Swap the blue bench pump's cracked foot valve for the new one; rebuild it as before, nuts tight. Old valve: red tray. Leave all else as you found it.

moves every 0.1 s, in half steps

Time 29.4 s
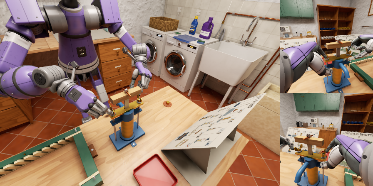C539 R474588331562577514556469423027t515517625i515574625m506543574r490540566e360582355 L497588360468577445444531577029t515483625i514421626m506457575r490460566e504593473

R507482517 L496482482i501506499
R480468508 L525468493
R465472522 L538472481i501500500
R468492541i501497500e465498507 L533494460i500498501
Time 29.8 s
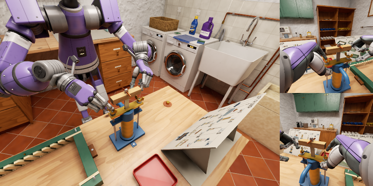C539 R472583335562577514556469423030t515517625i514580626m506543574r490540566e358581355 L500583357467577445444531577027t515483625i515427625m506457575r490460566e506590468

R485518541 L516516457i500497501
R500530524 L500530473
R497526498i500498500 L505524503
R484510474 L515510528
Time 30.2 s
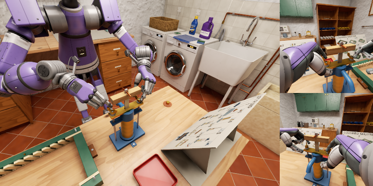C539 R470587340562577515556469423029t515517624i515577626m506543574r490540566e355584358 L502587352467577445444531577028t515483625i515424626m506457575r490460566e505591465

R489500457 L511500543
R501500454 L498500545
R522500462i499503500 L476500537
R535500476 L464500526i500506499
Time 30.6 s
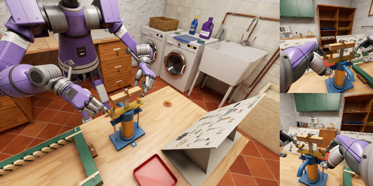C539 R470587332562577515556469423026t515517625i516571625m506543574r490540566e355581356 L501587360467577445444531577030t515483625i515419626m506457575r490460566e505591473

R528500485i498507500 L471502514i500507499
Ri499509500 L487500505i501507499
Ri499507500
Ri500502500 Li501501500
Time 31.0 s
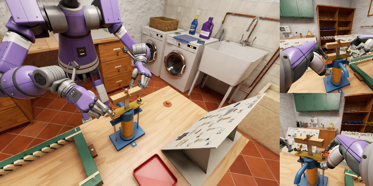C539 R474587330562577515556469423029t515517625i514579625m506543574r490540566e359581355 L498587362467577445444531577027t515483625i515426625m506457575r490460566e504592474

Ri501499500 Li500498501
Ri501497500 L500502500
R507500507 L493502493
R519500521i500498500 L479500478
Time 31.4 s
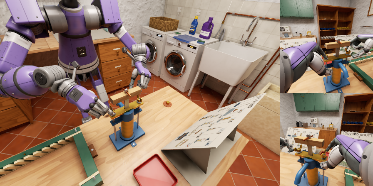C539 R474587331562577514556469423029t515517624i515578625m506543574r490540566e359582355 L497587361467577445444531577027t515483625i515425626m506457575r490460566e504592474

R515492523i500498500 L486490475i500499500
R490476510i501497500 L514474488
R469468512 L535470488i500497500
R464480533i501496500 L536480469i500497500
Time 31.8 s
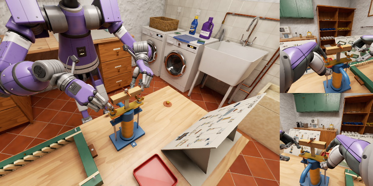C539 R472583335562577514556469423028t515517624i515576625m506543574r490540566e359581355 L500583357467577445444531577028t515483625i515424626m506457575r490460566e505591469

R477506543i500499500 L523504457i500499500
R496526534i500501500e490514515 L507526463
R500530510 L502530487
R489518485 L510518517
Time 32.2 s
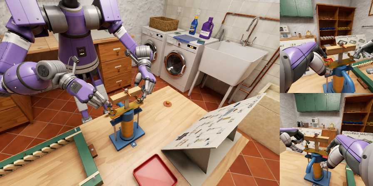C539 R470587340562577515556469423028t515517625i516576625m506543574r490540566e355583358 L502587351467577445444531577028t515483625i515423626m506457575r490460566e505591464

R484504464 L515504538
R494500454 L505500545e511492550
R513500458i498502500 L485500541i500503500
R530502468 L468500534
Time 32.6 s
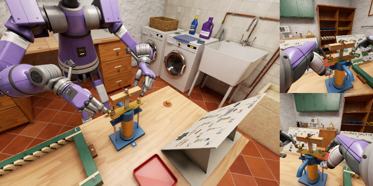C539 R470587332562577515556469423028t515517625i515576625m506543574r490540566e354581356 L501587360467577445444531577028t515483625i515423626m506457575r490460566e506590473

R539500491 L459500513
R538500512 L459500485
R519490518i501500500 L480490476
R488474506 L514474490
